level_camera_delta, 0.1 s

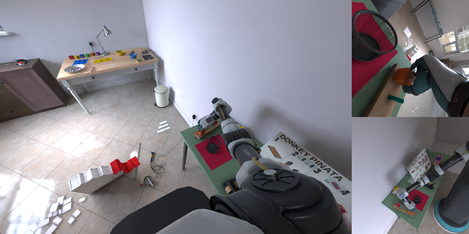R 191 692 539, -20 94 28, -82 0 -57, 30, tips 15 15 124, 15 77 125, 6 43 73, -10 40 66, -22 40 59. Base. Head -25 46. Camera 769, 0 72 69, 100 0 0

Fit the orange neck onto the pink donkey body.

R500503500500500500505t499497500i500504500m500500501r500500500l500500500 B500500500
